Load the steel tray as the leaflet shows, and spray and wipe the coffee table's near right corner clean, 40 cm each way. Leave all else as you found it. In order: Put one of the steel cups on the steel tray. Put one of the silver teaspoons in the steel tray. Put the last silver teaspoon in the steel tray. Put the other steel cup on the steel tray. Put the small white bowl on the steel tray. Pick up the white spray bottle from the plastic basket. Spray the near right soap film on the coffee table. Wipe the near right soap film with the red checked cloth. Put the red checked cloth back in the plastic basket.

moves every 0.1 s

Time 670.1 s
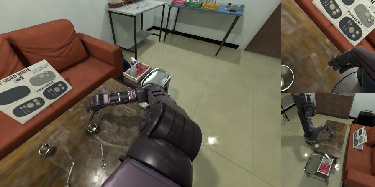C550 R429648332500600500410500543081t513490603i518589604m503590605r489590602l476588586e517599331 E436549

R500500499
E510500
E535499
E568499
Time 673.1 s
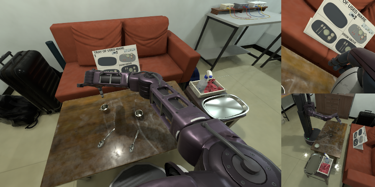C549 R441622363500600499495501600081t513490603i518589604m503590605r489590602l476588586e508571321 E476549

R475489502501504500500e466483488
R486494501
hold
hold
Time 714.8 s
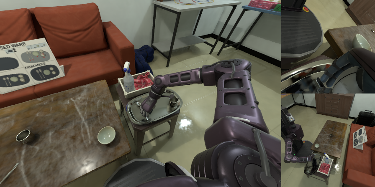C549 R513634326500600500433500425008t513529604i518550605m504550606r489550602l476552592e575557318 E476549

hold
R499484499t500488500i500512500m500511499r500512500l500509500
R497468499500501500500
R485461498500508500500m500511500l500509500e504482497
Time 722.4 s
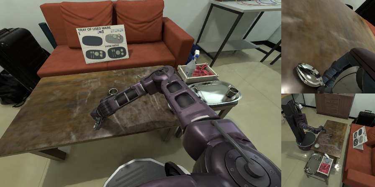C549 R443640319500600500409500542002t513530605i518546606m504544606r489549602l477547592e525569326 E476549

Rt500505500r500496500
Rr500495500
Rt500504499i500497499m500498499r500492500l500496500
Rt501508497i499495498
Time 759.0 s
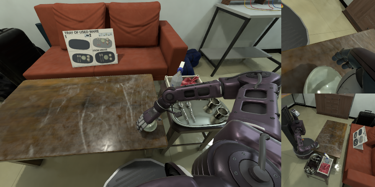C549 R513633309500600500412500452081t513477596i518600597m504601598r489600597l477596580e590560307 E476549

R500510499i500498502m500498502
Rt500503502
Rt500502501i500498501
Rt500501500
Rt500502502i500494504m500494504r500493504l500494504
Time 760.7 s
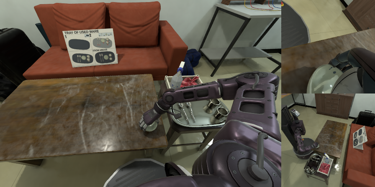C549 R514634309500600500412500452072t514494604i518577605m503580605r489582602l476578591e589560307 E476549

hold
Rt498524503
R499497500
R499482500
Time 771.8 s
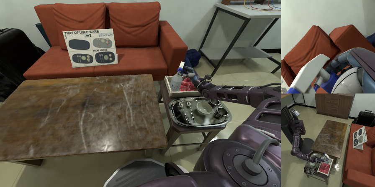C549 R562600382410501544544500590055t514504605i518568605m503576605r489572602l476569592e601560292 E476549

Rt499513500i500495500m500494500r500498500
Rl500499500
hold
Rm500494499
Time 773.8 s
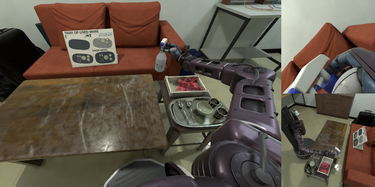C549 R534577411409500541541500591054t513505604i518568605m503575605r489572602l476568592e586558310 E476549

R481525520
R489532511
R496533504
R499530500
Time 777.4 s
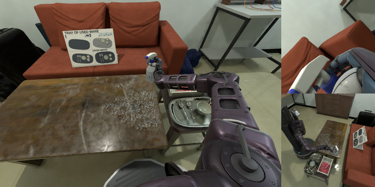C549 R518595404435501576576500565052t512506604i517566605m503574605r489571602l477567592e574568317 E476549

Rt502514499i500493499r501497500
R499498499t501511500i500495500m501497500
Rt502509500i500496500r501498500
Rt501512500i500493500m500496500r501497500
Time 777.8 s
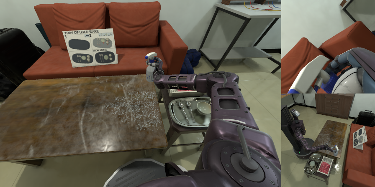C549 R517595404435501576576500565054t513505604i518567606m503575606r489571602l477567592e573568317 E476549

Rt501521498i500489498m500493499
Rt501525497i500487498m500492499
Rt502525497m500492499r501496500l500499500
Rt502524497i500486498m500491499r501495499l500498500
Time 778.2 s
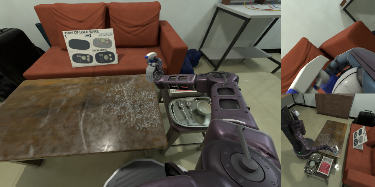C549 R517595404435501576576500565047t512509605i518565605m503573605r489570602l477566592e573569317 E476549

Ri499485497l500497500
Rt502522496m500491498r501495499
R498499499t502516498i499490498m500494499r500497500l500499500
R486498496500496500500t501506500i500497500m500499500r500499500l500501500
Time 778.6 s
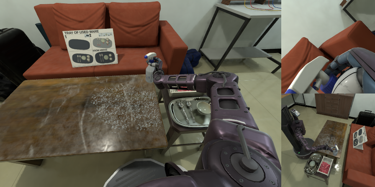C549 R517595403434501576576500566046t512509605i517564605m503571605r489567602l477564592e573569317 E476549

R473498493500490500500t500499500i501502500m500502500r500502500l500503500
R466498490500487500500t500501500i501502500m500502500r501503500l500503500
R466499490500487500500t500504500r501501500e491500505
R467498491501488500500t501506500i500497500m501498500r501499500l500499500e492498504
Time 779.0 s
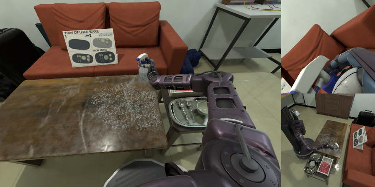C549 R502595399422501562562500578056t512503604i518567605m503575605r489572602l477567592e570569319 E476549

R474498493501490500500t502511500i499493499m501496500l500499500
R485498495500494500500t502517500i499490499m501494500r501497500
Ri500491499
hold
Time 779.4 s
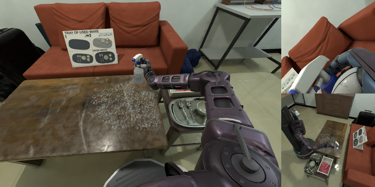C549 R497595398418500557557500582052t513505605i518566605m503574605r489571602l477566592e568569320 E476549

Rr501497500
Rt501515499m500495499
Rt502522498i499488498m500493499r501496500
Rt502523497
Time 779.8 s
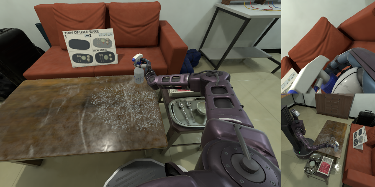C549 R497595398418500557557500582050t513507605i518565605m503573605r489570602l477566592e568569320 E476549

Rt502524497i499487498m500492499r501496500l500499500
Ri500486498m500492499r501496500l500498500
Rm500491499r501495499
Ri500486497
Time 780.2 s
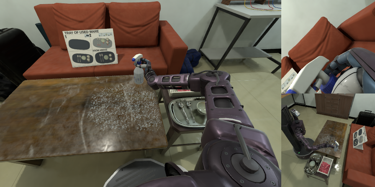C549 R497595398418500557557500582046t513509605i518563605m503571605r489567602l477564592e568569320 E476549

Rt502522496m500493499l500499500
R501499492t501511499i500494499m500497499r500499500
R504499480t500499500i500501500m500501500r500501501l500501500
R508498469500501500500t500498500i500503500m500502500r500503500l500503500
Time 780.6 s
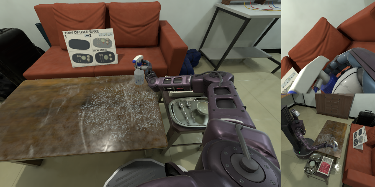C549 R498595393418501557557500582054t512502604i518565605m503573605r489570602l477564592e571569319 E476549

R509498462t500502500i500501500m500501500
R509499460t501504500i500499500l500504500
R509498462501500500500t501509501i499495500m500497500r501498500l500499500e518497489
R508498467t501514500i499492499m501495500e514496491
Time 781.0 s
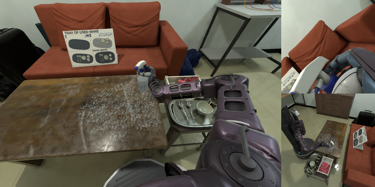C549 R502595377418501558558500582055t512502604i518566606m503574605r488571602l477567592e579568314 E476549

R506498472t501517500i499491499r501497500
R504499479500500500500m500495499
Rm500495499
Rr501497500
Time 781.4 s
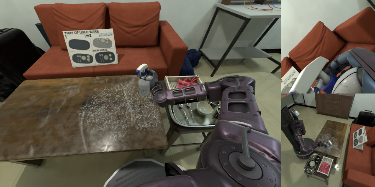C549 R504595370419501558558501581052t512504605i517565605m503573605r488570602l477565592e583568311 E476549

R499499500501500500500
hold
hold
Rt501520498i500490498m500495499r501496500
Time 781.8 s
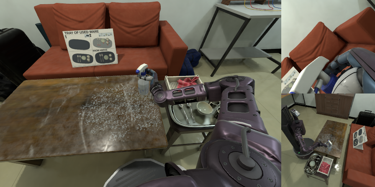C549 R504595370419500558558500581052t512504605i517565605m503573605r488570602l477565592e582568311 E476549

Rt502524497i500488497m500493499
Rr501496500
Rt502523497i500486497m500491499r501495500l500498500
hold
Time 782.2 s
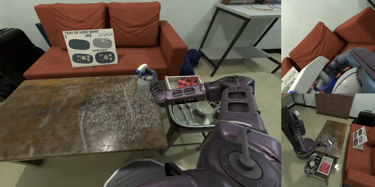C549 R504595370419500558558500581047t512507604i518563605m503571605r489568602l477564592e582568311 E476549

Rt502522497
Rr501496499
R501498500t502518498i500490498m501495499
R513498505500495500500t501507500i500496500m500498500r500499500
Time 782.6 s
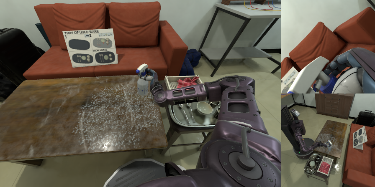C549 R504595371418500557557500582046t512507604i518562605m503570605r489567602l477563592e583568311 E476549

R528498512501489500500t500499500i500501500m500501500r500502500l500501500
R538498516501485500500t499499500i500502500m500502500r500503500l500502500
R541499518500483500500
R538499516500485499500t501506501i499498500m501498500r501499500l500500501
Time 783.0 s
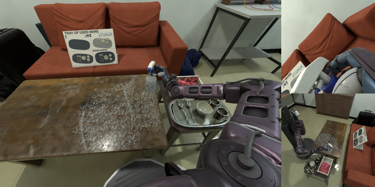C549 R519594377408499538538500592056t512501604i518565605m503573605r488571602l477565592e593564303 E476549

R532500513499488499500t502511501i499494500m500496500l500499500
R519500508499493499500t502517500i499492499m500495500r502497500l500499500
Rt502518500i500492499
R500498500r501497500
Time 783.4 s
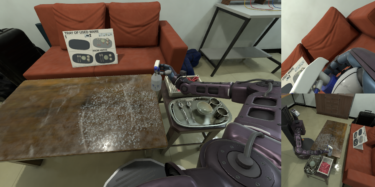C549 R526595380405501530530500595052t513503605i518564605m503572606r489571602l477564592e595563300 E476549

Rt501516499i500492499m500495499
Rt501516499r501496500
Rt502523498i500488498m501493499
Rt502524498r501495499
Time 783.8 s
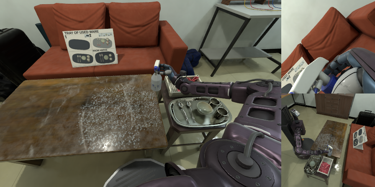C549 R526595380405501530530500595049t513505605i518563605m503571605r489570602l477564592e595563300 E476549

Rt502524497i500487497m500492499l500499500
Ri499486497m500492499r501495499
hold
R500499499r501495500l500499500
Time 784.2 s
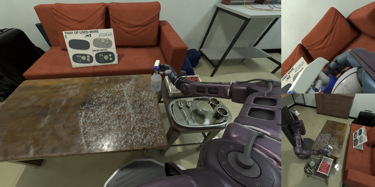C549 R526595380405501530530500595046t513508605i518562605m503570605r489568602l477564592e595563300 E476549

hold
Rt501522497
R499492499t500512499i500493499m500496499r500498500
R499479499t500501500i500499500m500499500r500500499
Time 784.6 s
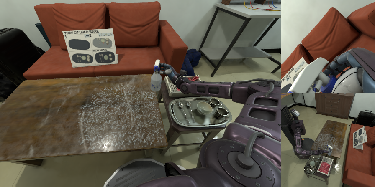C549 R526593380405501530530500595048t513505605i518562605m503570605r488568602l477563592e596563299 E476549

R502467499t500498500i500502500m500502500r500502500l500502500
R508462499500501500500
R518467500500502500500i500499500r501500500l500507500
R530477500501503500500t500508501i500495500m501497500l500499500
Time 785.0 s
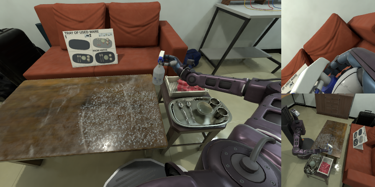C549 R532579380405501532532501595055t512501604i517565605m503572605r488571602l477567592e600558294 E476549

R539490500501504500500t500514500i500492499m501495499r501498500
R543497500501505500500t501518499i500491498m500495499r501497500
R543499500500505500500
R539500500500505500500t502517500
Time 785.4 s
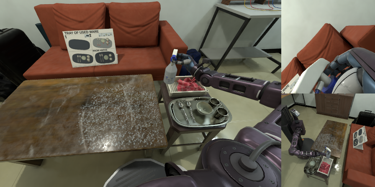C549 R550578381408501539539500592051t512503604i517563605m503571605r489571602l477563592e605556287 E476549

R536500500500504500500t502513500i500493499
R531500500500503500500t501509501i500495500m501497500r500499500
R522499500500503500500i500496500r500498500
R510498500t500510500i500495499
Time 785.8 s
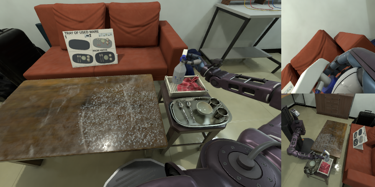C549 R562578382410501543543500590053t512502605i517564606m503572605r489571602l477563592e607554283 E476549

Rt501515500i500493499
Rt501517499i500492498m500495499r500497500
hold
hold
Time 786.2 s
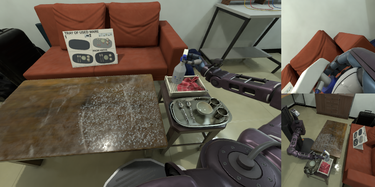C549 R562578382410501543543500590051t513503604i517563605m503571605r489570602l477563592e607554283 E476549

Rt501514500
R499500500t501512500i500494500m500496500
Rt501510500i501495500m500497500
Rt501510500
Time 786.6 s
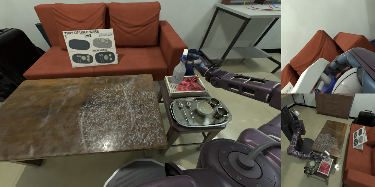C549 R562578382410501543543500590053t513502604i518564606m503572605r489571602l477563592e607555283 E476549

Rr500498500
Rt500510500i500495499
Rt500509500
R499500500i500496499m500497499
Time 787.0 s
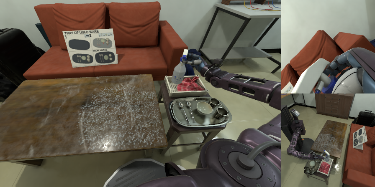C549 R562578382410501543543500590053t513502604i518563605m503571605r488571602l477563592e607555283 E476549

R499506503m500498500
R499513505
R500520504
R500525502t501510501m500497500
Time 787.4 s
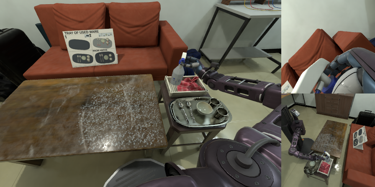C549 R562585384410501543543500590053t512502604i518564605m503572606r488571602l477563592e605556286 E476549

R500526500i500495500
R499524499
R499520499t501513500i500494499m500496499
R499517500t501516499i500492498
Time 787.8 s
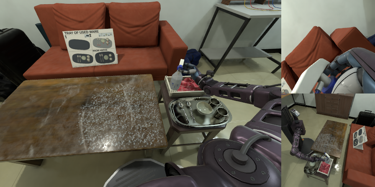C549 R562595384410500543543500590053t513502605i517563605m503571606r488571602l477563592e603559290 E476549

R499513500t501517499m500495499
R500509499r501497500
R500505499t500514500i501493499
Rt499510501i500495500m501497500r500499500
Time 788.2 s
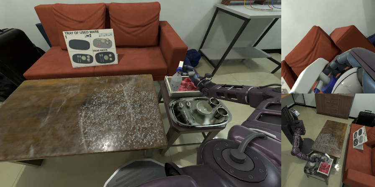C549 R562598384410500543543500590051t514503604i518563605m503571605r489570602l477563592e601561292 E476549

Rt498507500i500496500m500498500
Rt498507500i499497500
R499499500500500500500t497512500i499494499r500498500
Rt497513500m500497500
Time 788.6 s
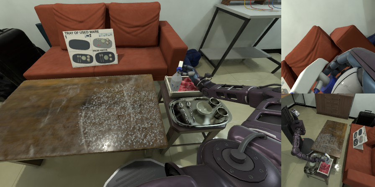C549 R562598384410500543543500590053t514502605i518563606m503571606r489571602l477563592e601561292 E476549

R500500500i500494499
Rt497513500m501496499
hold
Rt496513500
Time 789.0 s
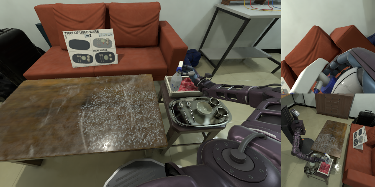C549 R562598384410500543543500590052t514502605i518563606m504571605r489570602l477563592e601561292 E476549

R499499500
hold
hold
hold
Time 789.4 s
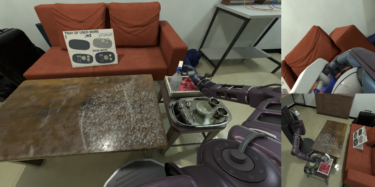C549 R562598384410500543543500590052t513502605i518563606m504571605r489571602l477563592e601561292 E476549

R500500499t498509500i500496499m500498500
R500502499t499503500i500499500m500499500r500499500
R500504499500500499500t500499500i500501500m500501500r500501500l500501500
R500504499t499497500i500503500m500503500r500504500l500504500
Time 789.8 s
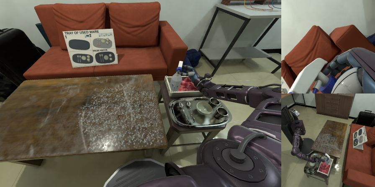C549 R562599384410500543543500590055t514500604i519564606m504572605r489571602l477564592e601561292 E476549

Rt499496500i500505500m500505500r500506500l500505500
Rt499486498i500522500m500516500r500514500l500519496
Rt499490499i499521500m500514500r501511500l500518496
Rt499496500i499514499r501509499
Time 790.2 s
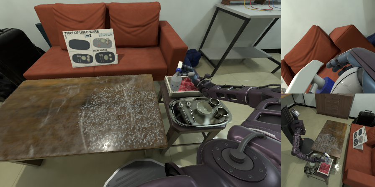C549 R562599384410501543543500590081t513489603i518585606m504586606r489584603l477583589e601561292 E476549

Ri499505499r501505499l500505498
Rl500503498
Rr500502500l500502499
R499500500
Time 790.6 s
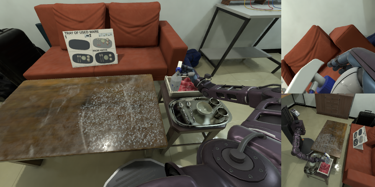C549 R562599384410501543543500590081t512492604i518586605m504588605r490588602l477585587e601561292 E476549

R499501500
hold
R499501499
hold
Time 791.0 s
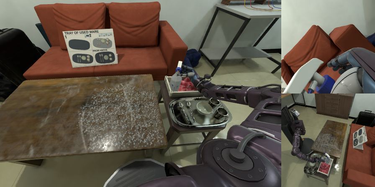C549 R562600384410501543543500590081t512491604i518586605m504588605r490588602l477586587e601562293 E476549

hold
hold
R501500499
R509500495
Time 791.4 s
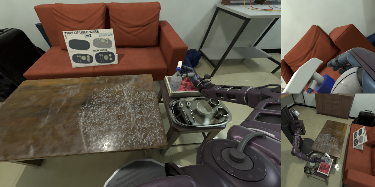C549 R563600383410501543543500590081t512491604i518586605m504588605r490588602l477586587e601562293 E476549

R518499491
R528498486
R534499483
R534499482
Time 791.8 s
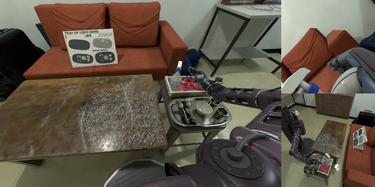C549 R575600378410501543543500590081t512491604i518586605m504588605r490588602l477587587e604559288 E476549

R530499484
R519500490
hold
hold
